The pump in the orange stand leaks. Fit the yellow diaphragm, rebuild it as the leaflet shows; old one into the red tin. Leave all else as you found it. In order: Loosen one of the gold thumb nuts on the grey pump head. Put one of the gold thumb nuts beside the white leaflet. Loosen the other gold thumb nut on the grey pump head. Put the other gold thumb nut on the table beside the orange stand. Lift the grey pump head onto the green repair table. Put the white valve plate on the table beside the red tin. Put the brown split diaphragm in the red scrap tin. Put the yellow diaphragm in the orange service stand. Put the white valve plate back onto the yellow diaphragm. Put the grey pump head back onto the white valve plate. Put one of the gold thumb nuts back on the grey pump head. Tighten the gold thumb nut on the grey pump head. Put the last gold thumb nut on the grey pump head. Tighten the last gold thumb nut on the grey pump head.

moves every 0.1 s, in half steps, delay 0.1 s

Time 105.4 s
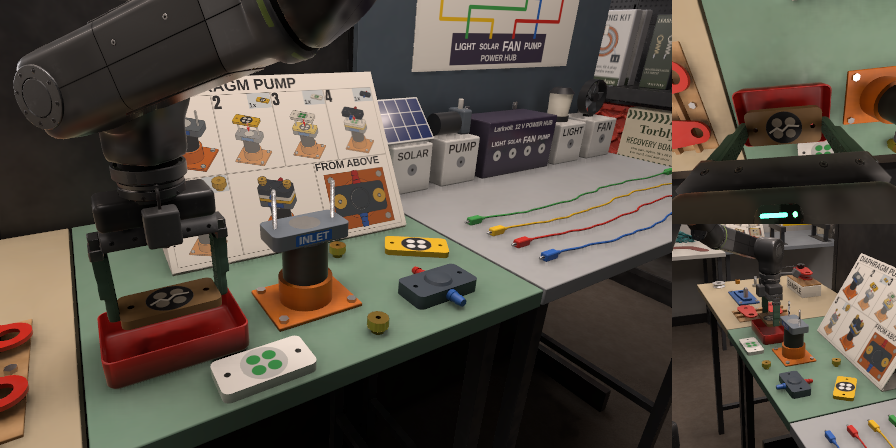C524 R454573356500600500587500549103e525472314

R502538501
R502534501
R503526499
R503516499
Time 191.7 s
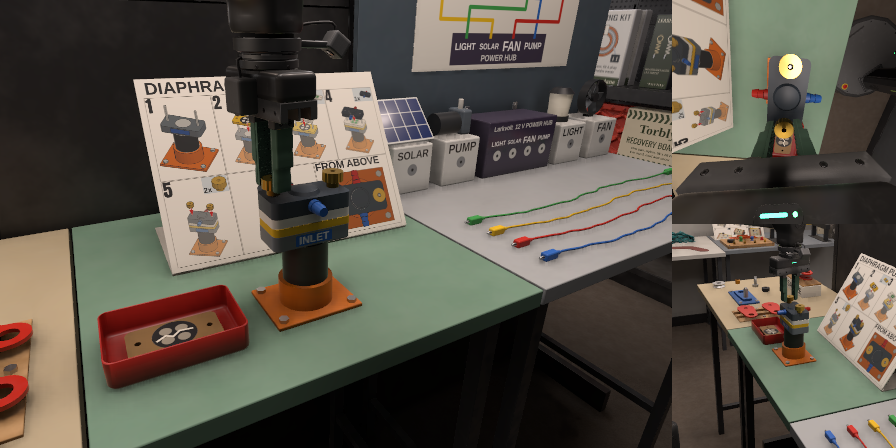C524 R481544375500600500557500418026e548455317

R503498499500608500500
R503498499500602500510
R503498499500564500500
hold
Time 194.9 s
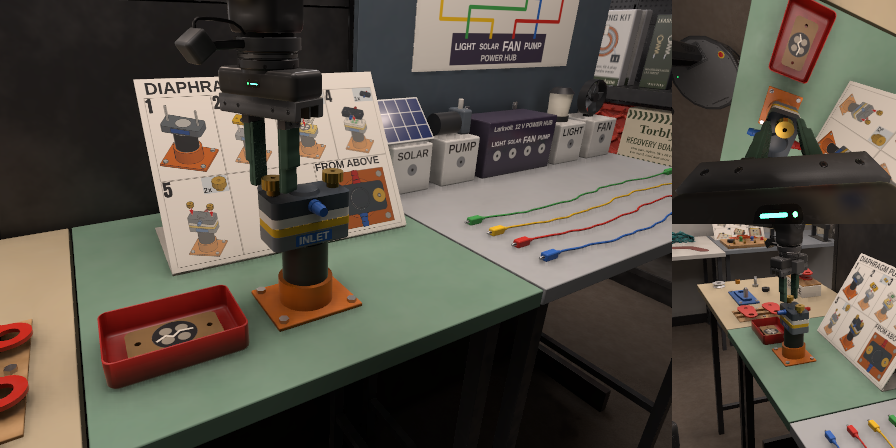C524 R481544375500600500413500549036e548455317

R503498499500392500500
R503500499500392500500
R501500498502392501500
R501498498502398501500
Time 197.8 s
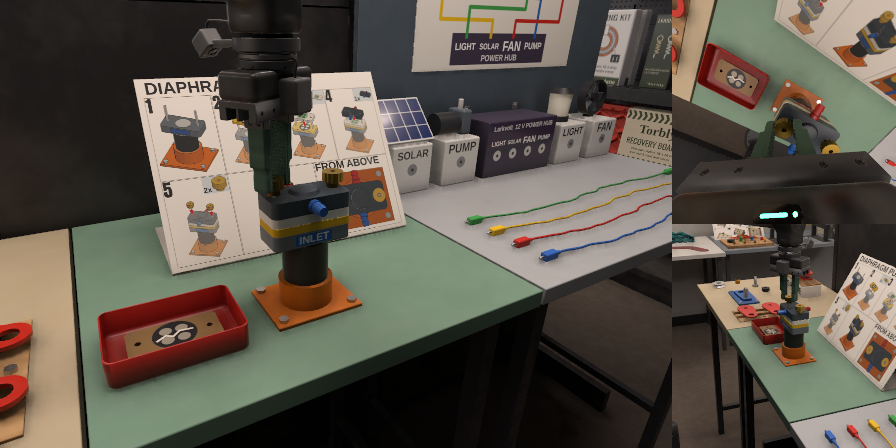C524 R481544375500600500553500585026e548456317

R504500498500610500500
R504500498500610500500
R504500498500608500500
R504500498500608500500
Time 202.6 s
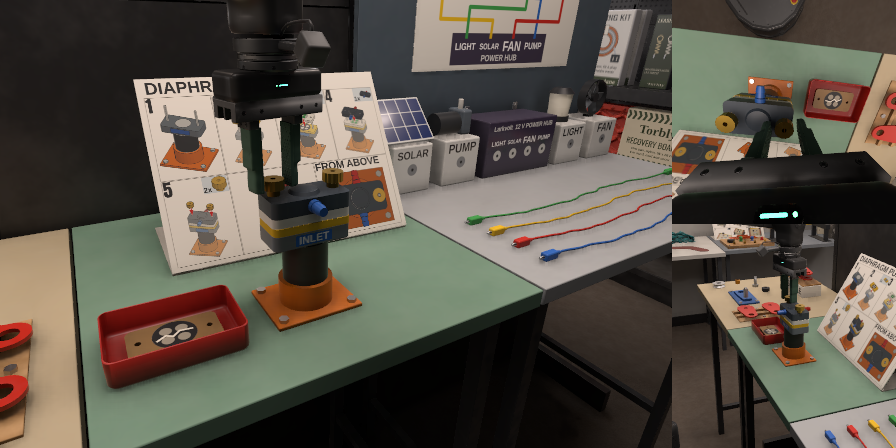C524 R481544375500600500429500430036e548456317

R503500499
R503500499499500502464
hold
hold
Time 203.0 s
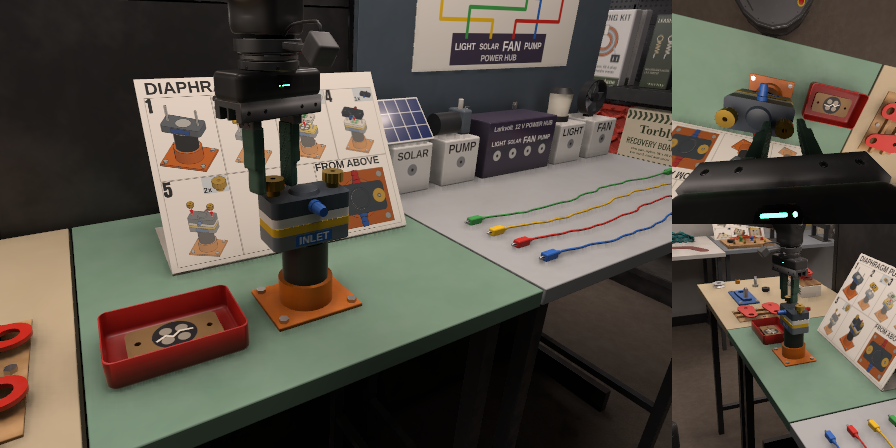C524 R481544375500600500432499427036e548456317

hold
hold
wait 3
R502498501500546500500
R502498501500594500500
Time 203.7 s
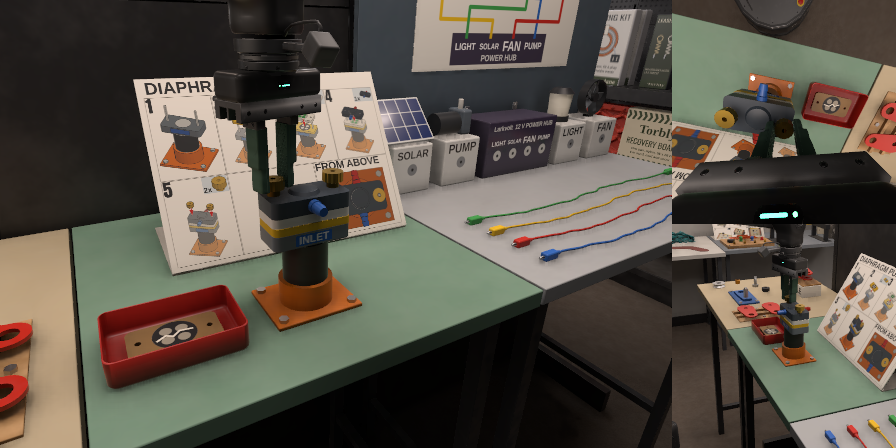C524 R481544375500600500432499427026e548456317

R502498501500608500500
R502498501500610500500
R503498499500610500500
R503498499500610500500
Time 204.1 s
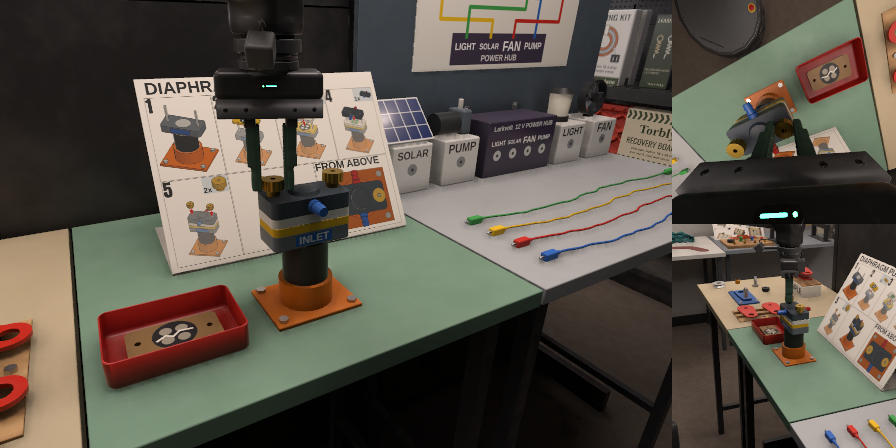C524 R481544375499600500400499494026e548456317

R504498501500610500500
R504498501500610500500
R504498501498610499500
R504498501498610499500
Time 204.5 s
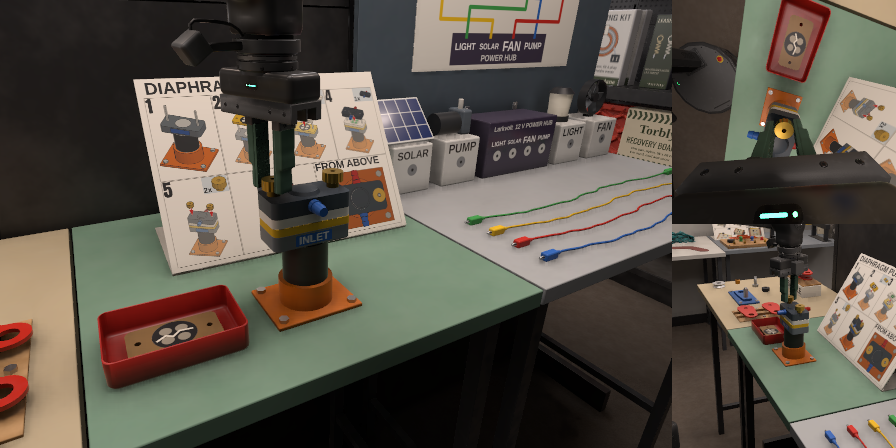C524 R481544375499600500429499570026e548455317

R506498499500610500500
R506498499500608500500
R506498499498608499500
R506498499498610499500
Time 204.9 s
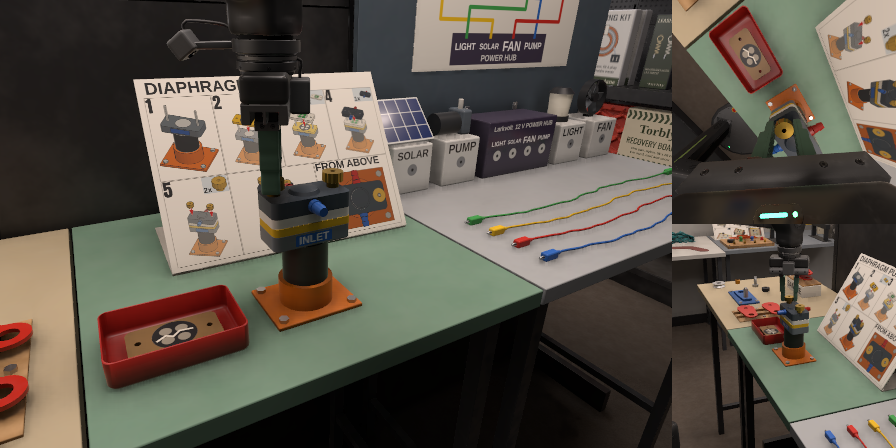C524 R481544375499600501504499600026e548455317

R506498499498610499500
R504498498499610502500
R504498498499610502500
R504498498497610501500
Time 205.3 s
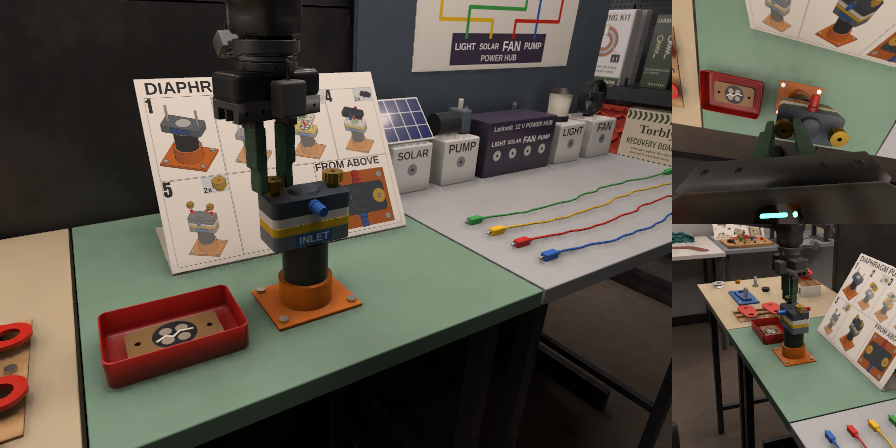C524 R481544376500600501577500564026e548455317

R504498498497610501500
R504498498499610502500
R504498498500610500500
R502498497500610500500
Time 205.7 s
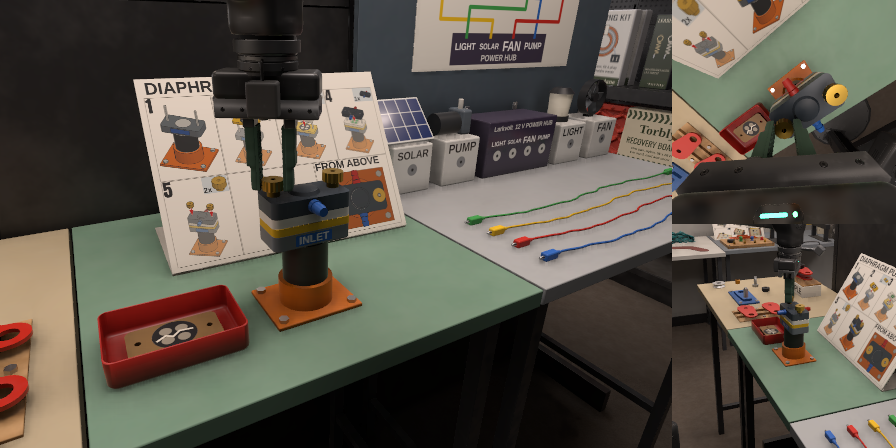C524 R481544376500600500599500486026e548456317

R502498497499610502500
R502498497499608502500
R502498497500608500500
R502498497500610500500
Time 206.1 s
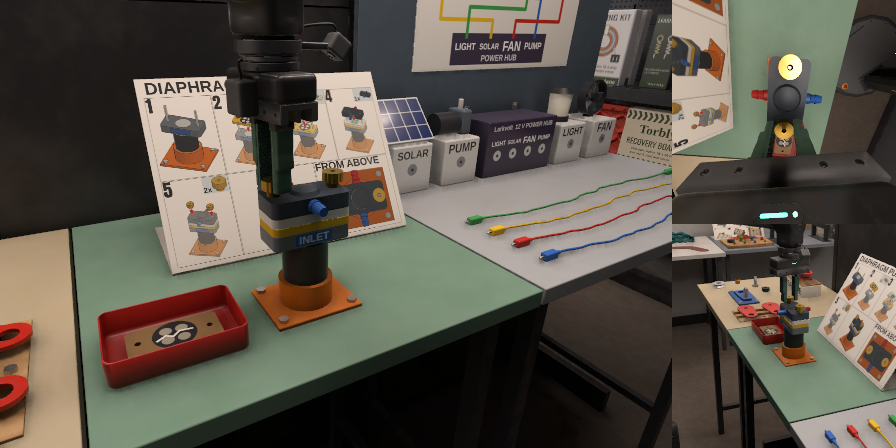C524 R481544375500600500556500417026e548456317

R501498498500610500500
R501498498500600500510
R501498498500562500500
R501498498500522500500
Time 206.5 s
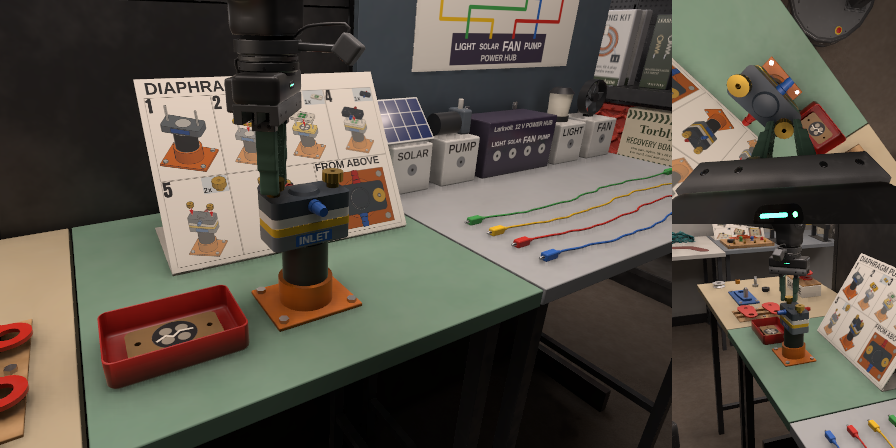C524 R481545375500600500479500402026e548456317

hold
hold
hold
R503498499500492500500
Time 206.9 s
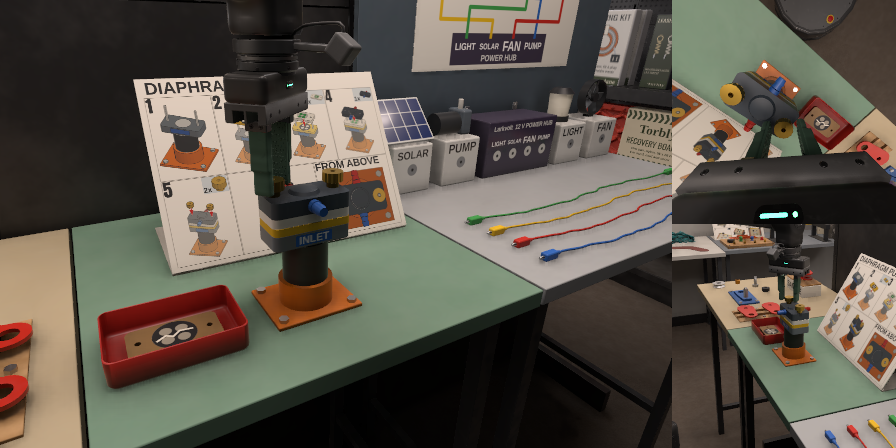C524 R481544375500600500470500405036e548456317

R503498499500454500500
R503498499500414500500
R503500499500394500500
R503500499500390500500
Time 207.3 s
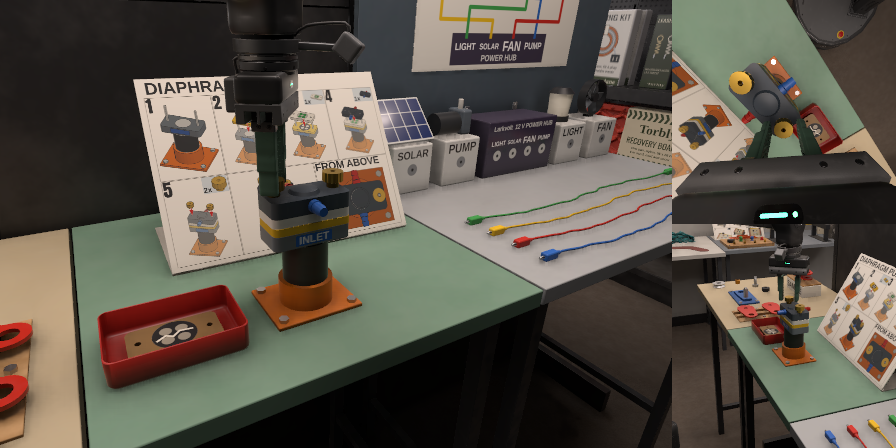C524 R481544375500600500504500400036e548456317

R502498501500392500500
R500498500500392500500
R501500498500392500500
R501500498500392500500
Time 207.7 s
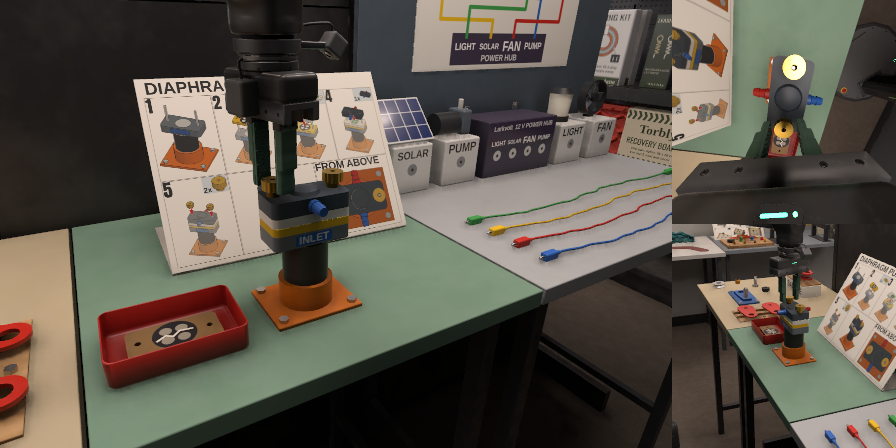C524 R481544375500600500576500435036e548456317

R503498499500390500500
R503498499500390500500
R503498499500392500500
R503498499500392500500
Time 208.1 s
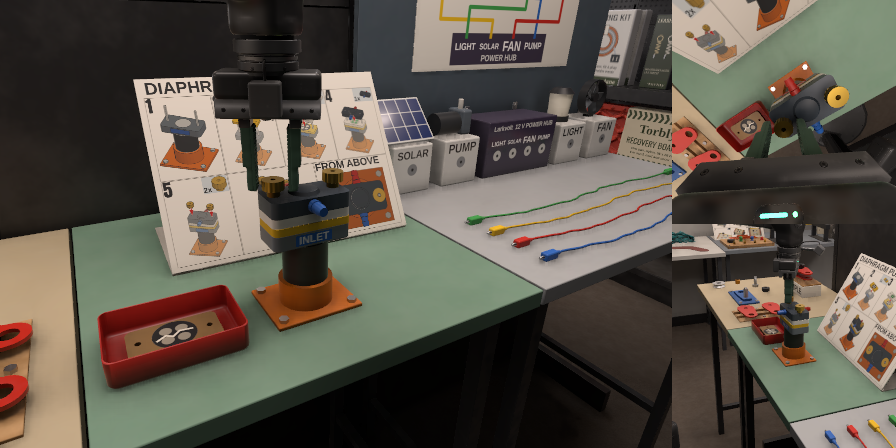C524 R481544375500600500599500513036e548456317

R503498499500392500500
R501498498500392500500
R501500498500392500500
R503500499500390500500
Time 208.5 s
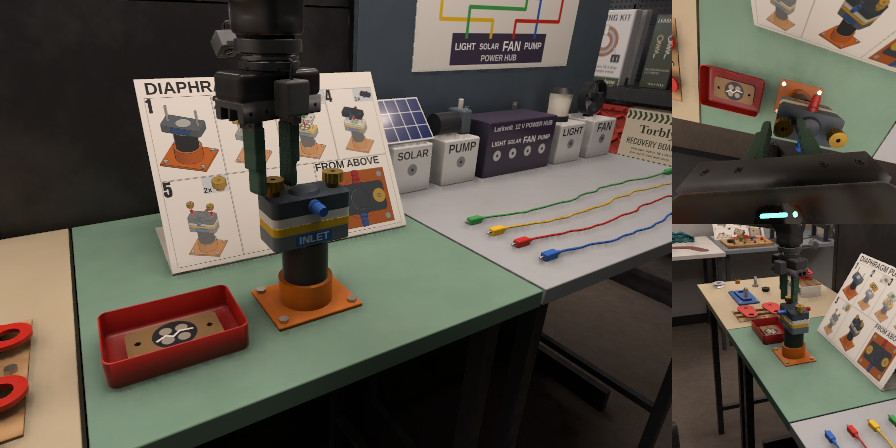C524 R481544375500600500557500582036e548455317

R503498499500390500500
R502498501500392500500
R501498498502392501500
R501500498502392501500
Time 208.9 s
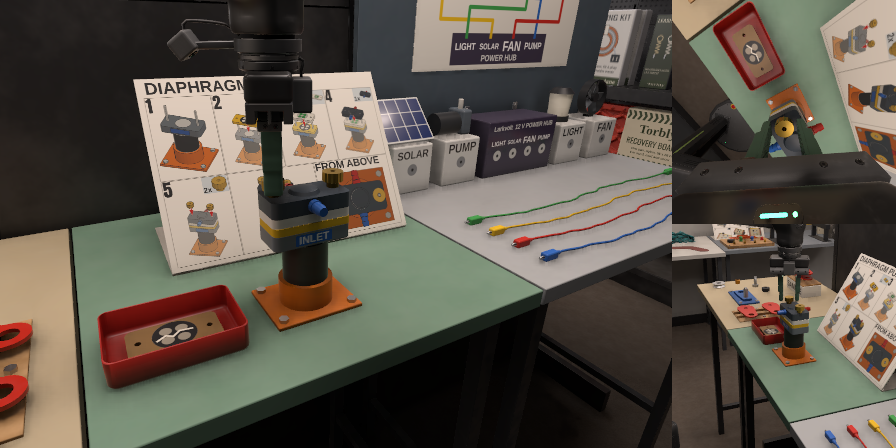C524 R481544375500600500478500598036e548456318

R503498499500392500500
R502498501500390500500
R503500499500390500500
R501500498502392501500
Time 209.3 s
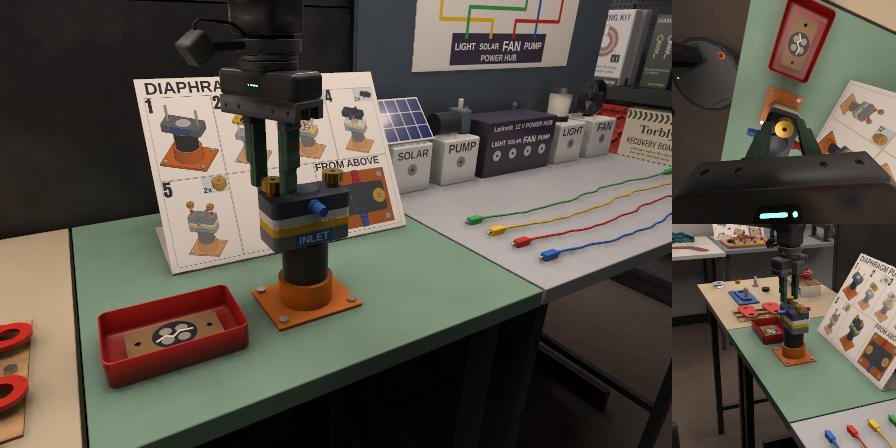C524 R481544375500600500413500549036e548456318

R501498498502392501500
R503498499500392500500
R503498499500392500500
R503498499500398500500
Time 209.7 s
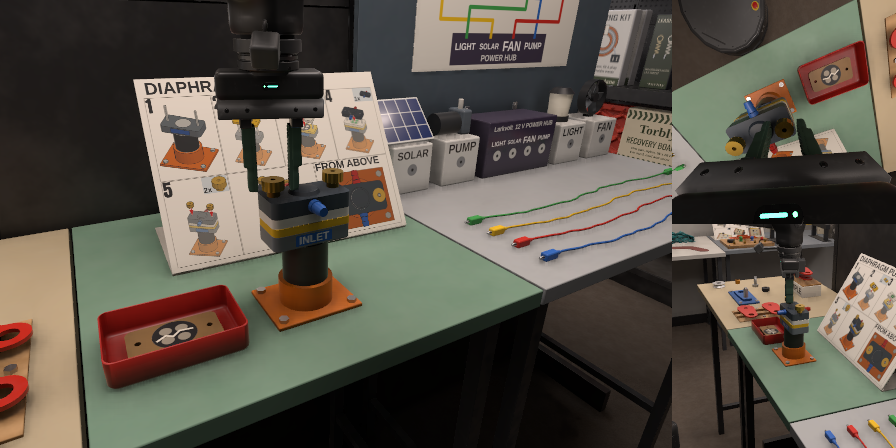C524 R481544375500600500405500469036e548456317

R501498498500436500500
hold
hold
R503500499502500501464
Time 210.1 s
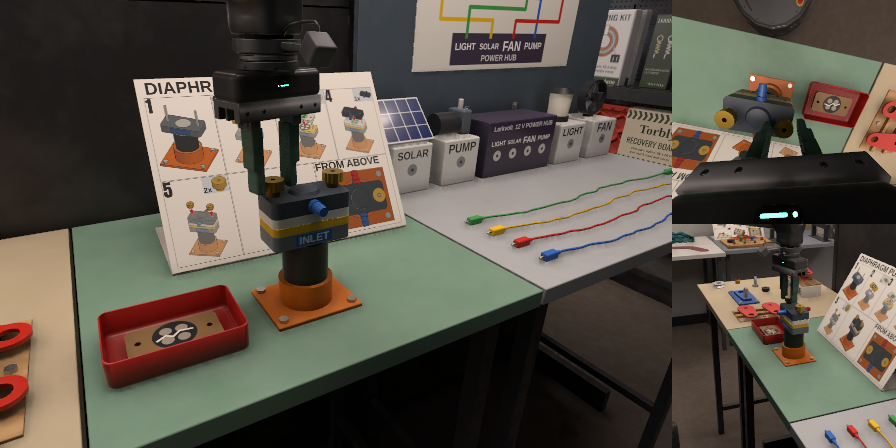C524 R481544375500600500431500428036e548456317

hold
hold
hold
hold
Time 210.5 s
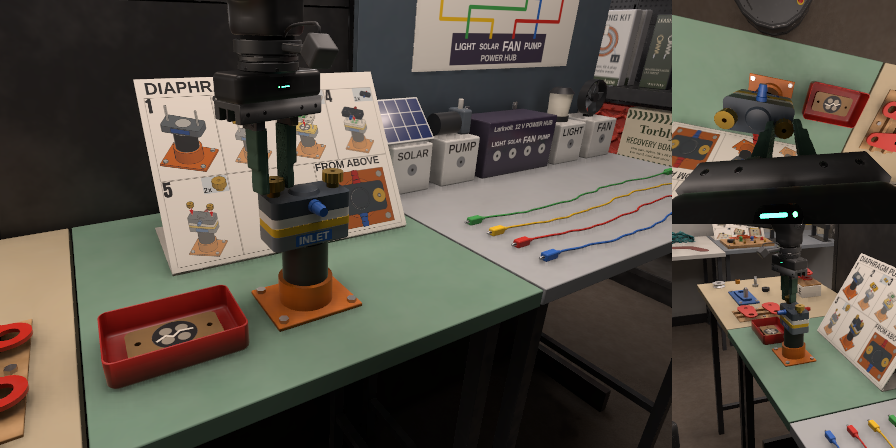C524 R481544375500600501431500428026e548455317

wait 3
R502498501500544500500
R502498501500590500500
R502498501500604500500
R502498501499604502500
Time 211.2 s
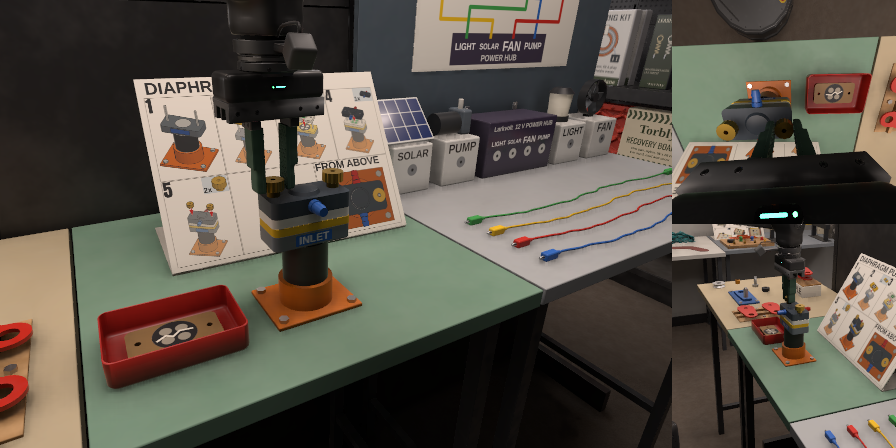C524 R481544375500600500411500454025e548456317

R503498499499604502500
R503498499500604500500
R503498499500606500500
R504498501500606500500
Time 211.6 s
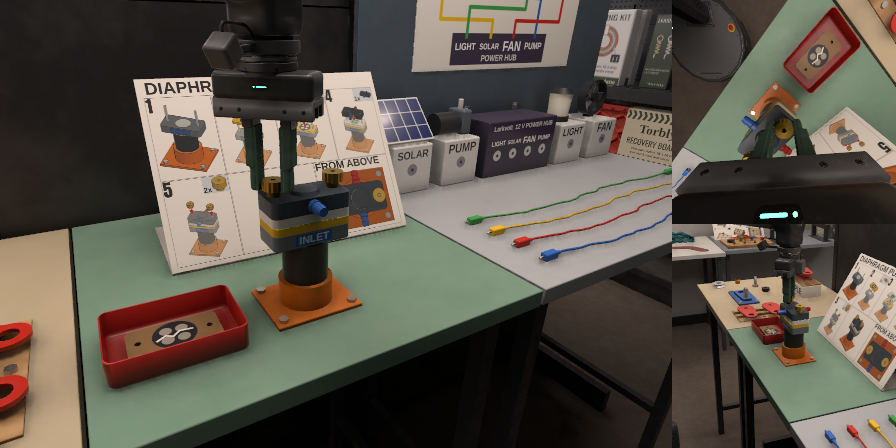C524 R481545375500600500405500531025e548456317

R504498501500604500500
R504498501500604500500
R504498501500604500500
R506498499500604500500
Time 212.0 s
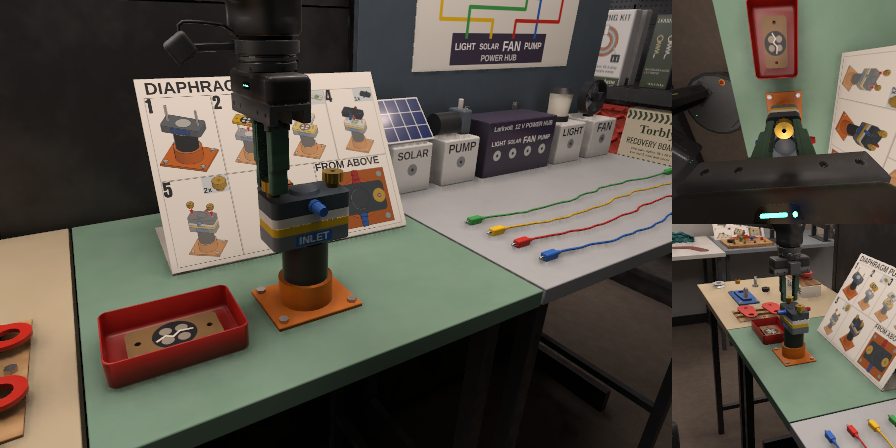C524 R481545375500600500457500590025e548456317

R506498499500604500500
R506498499500604500500
R506498499500604500500
R506498499500604500500
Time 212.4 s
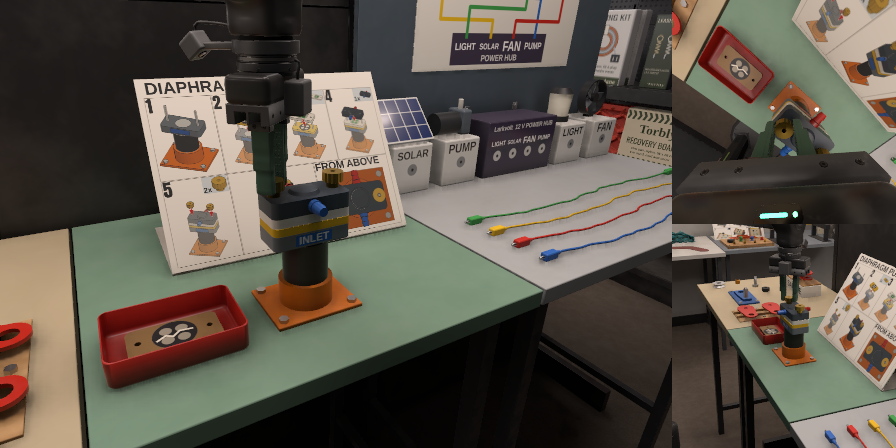C524 R481545375500600500534500594025e548456317

R504498498500604500500
R505498496499604502500
R505498496499604502500
R505498496497604501500
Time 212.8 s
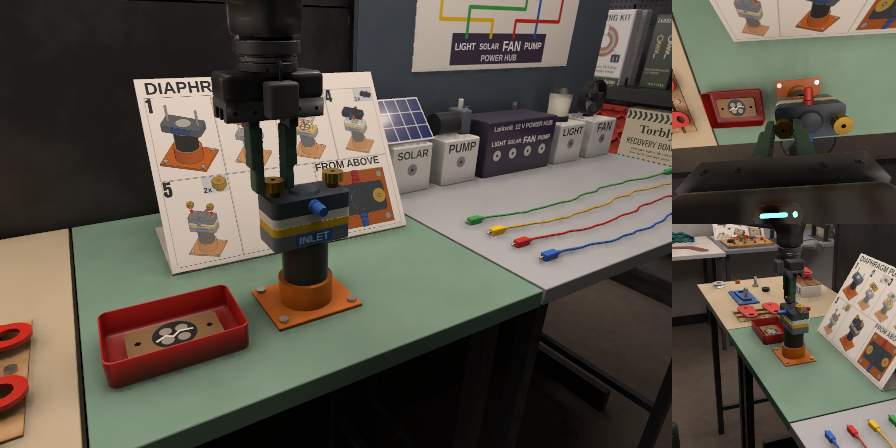C524 R481545376500600501591500542025e548456317

R504498498497604501500
R502498497500604500500
R502498497500604500500
R502498497499604502500
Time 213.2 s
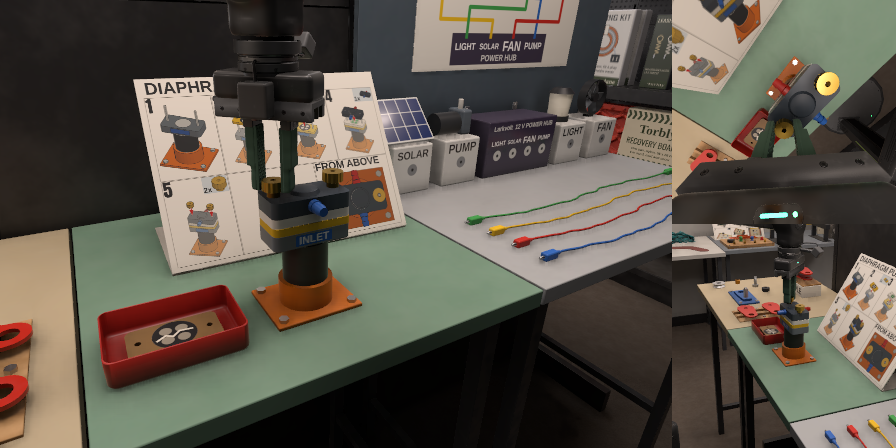C524 R481545376500600501593500464025e548456317

R502498497499604502500
R502498497499606502500
R502498497500606500500
R501498498500598500500
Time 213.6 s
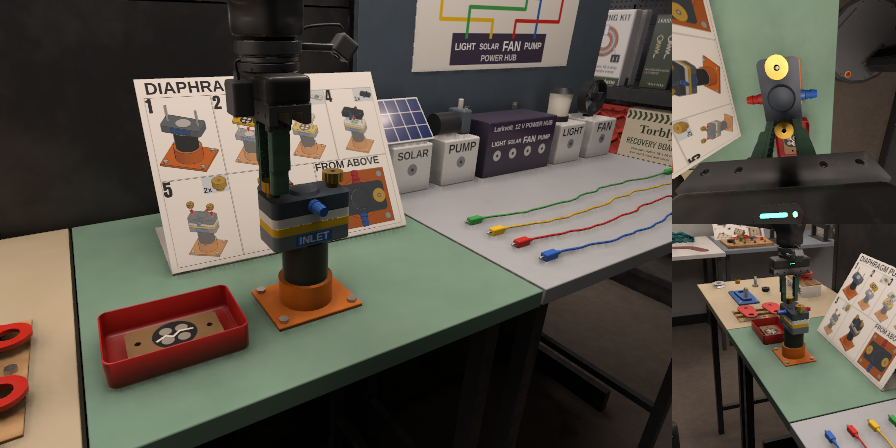C524 R481545375500600500540500408025e548456317

R501498498499562502500
R503498499499524502500
R503498499500506500500
hold
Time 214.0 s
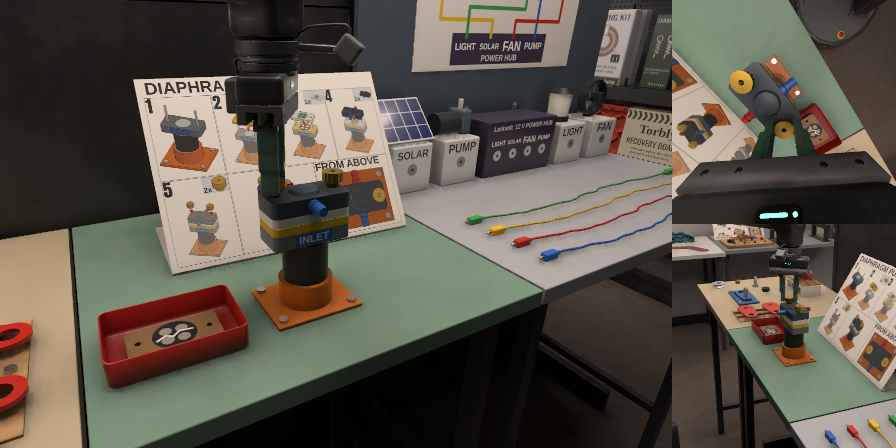C524 R481545375499600500495500400026e548456317

R501498498500506500500
R501498498500524500500
R503498499500542500500
R503498499500532500500
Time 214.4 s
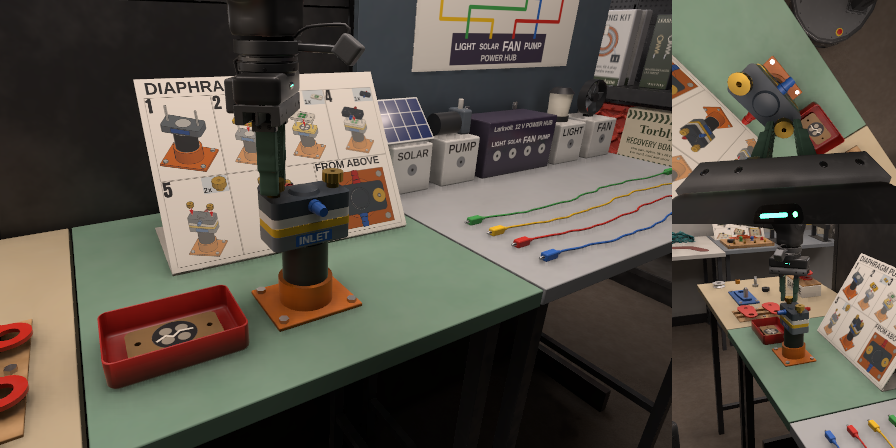C524 R481545375500600500487500401026e548456317

hold
hold
R501498498500502500517
hold
hold
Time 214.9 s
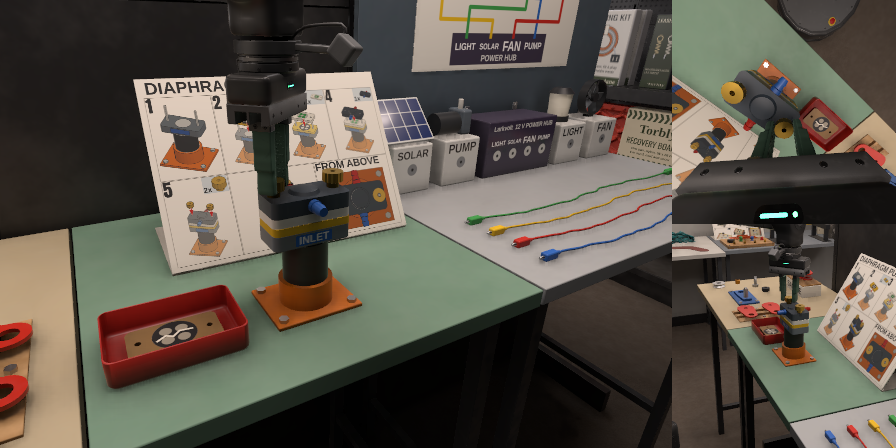C524 R481545375500600500474500404025e548456317

hold
hold
hold
R503478499
R506458499500494500540
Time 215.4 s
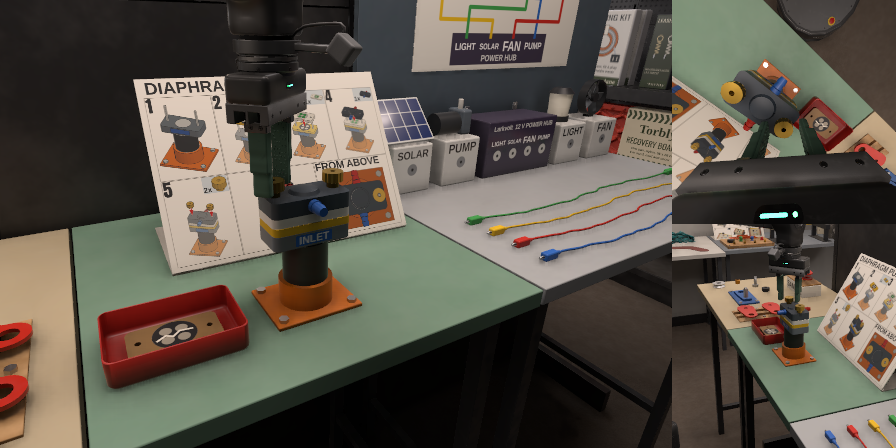C524 R481545375500600500473500404042e548456317

R509448497500464500540
R516448494500434500540
R520458492500418500540
R523468492500412500540
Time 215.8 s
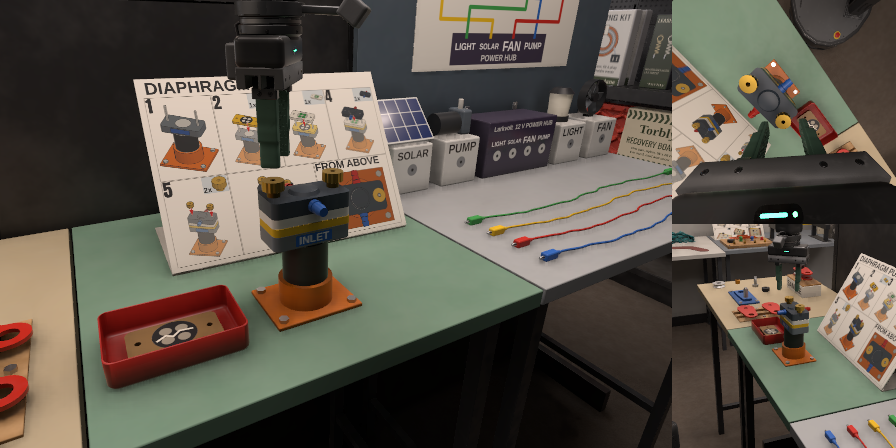C524 R483535375500600500499500400051e551453316

R523476492500408500538
R522476493500408500500
R521476490500408500500
R521476490500408500500
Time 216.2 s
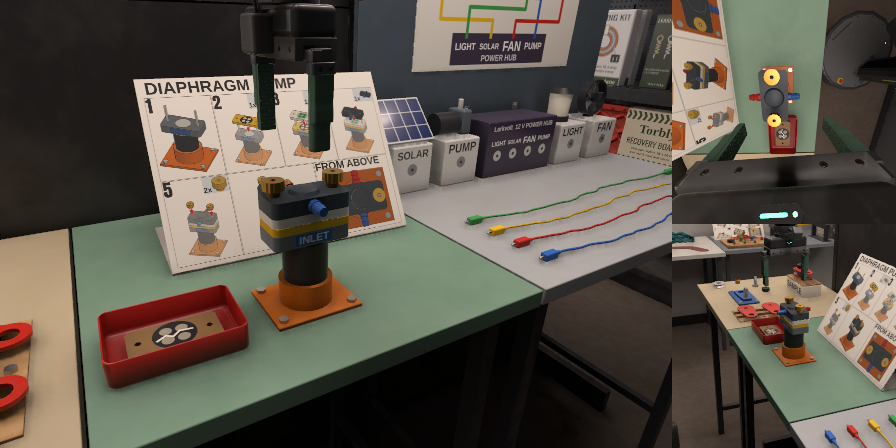C524 R488529373500600500563500422110e556450313

R523476492500408500500
R522478493500408500500
R522478493500410500500
R520478492500414500500
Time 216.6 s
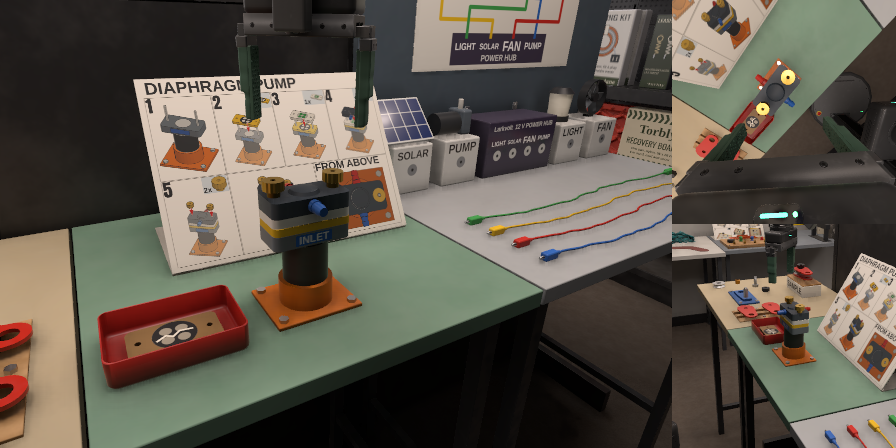C524 R492523371499600500598501482110e561448311

R517480493500426500500
R516484494500440500500
R512490496500456500500
R509492497500470500500
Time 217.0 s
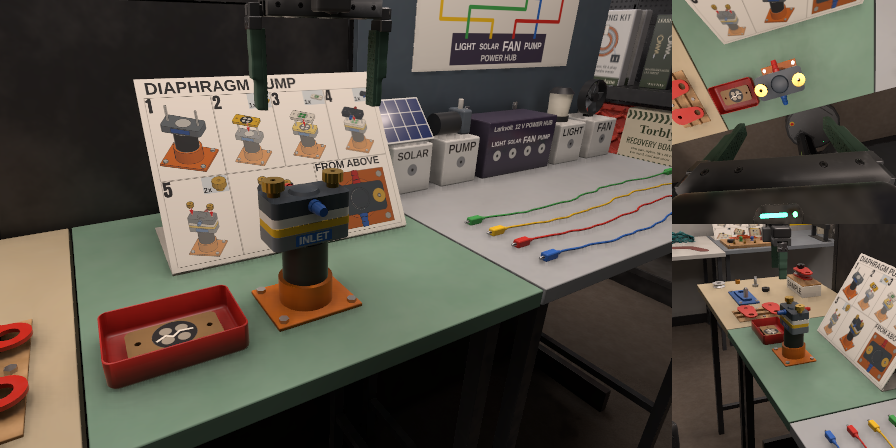C524 R495520370499600500592501538110e564446309

R506494499501484498500
hold
hold
hold
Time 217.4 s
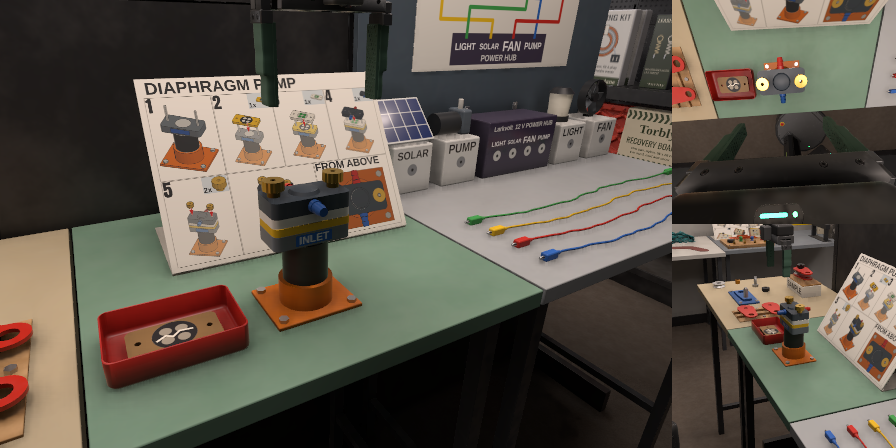C524 R496518369500600500586500551110e565445308

hold
hold
hold
hold
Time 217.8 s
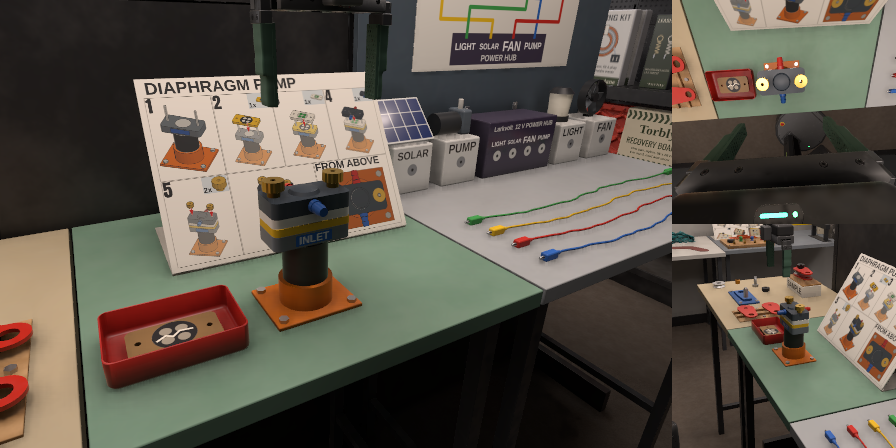C524 R496519370500600500586500551110e565445308

hold
hold
hold
hold
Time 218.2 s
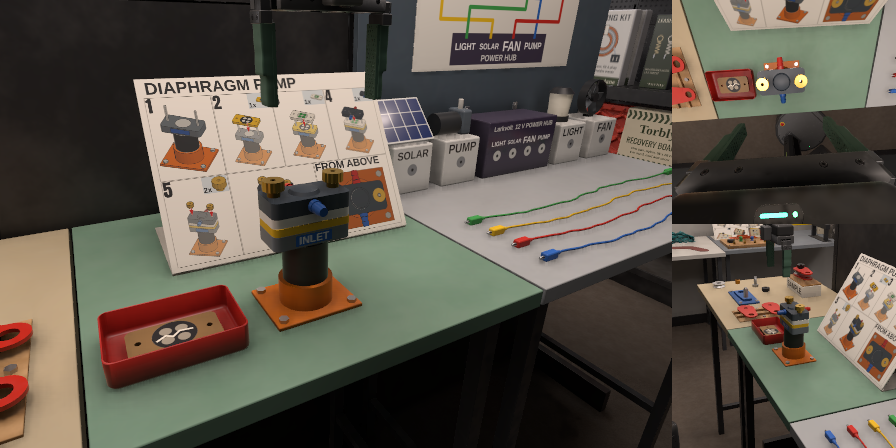C524 R496519370500600500586500551110e565445308

done
